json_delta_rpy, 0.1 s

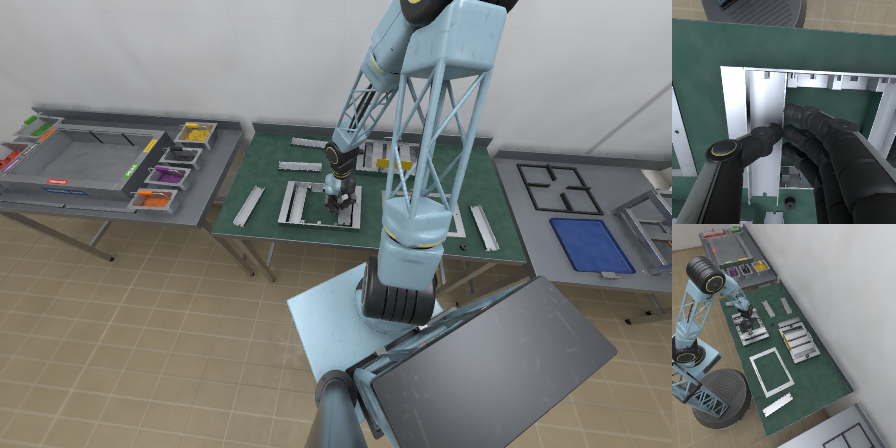R 484 -82 76, -3 3 -100, 52 85 1, 0, tips 0 -14 175, 30 8 178, 0 8 177, -30 7 178. Base. Camera 1 173 836, 46 -23 -86, -44 -90 0

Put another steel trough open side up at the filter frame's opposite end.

{"arm": {"position": {"x": 0.6, "y": 0.0, "z": -0.1}, "rotation": {"roll": 0.4, "pitch": 1.0, "yaw": 0.1}}}
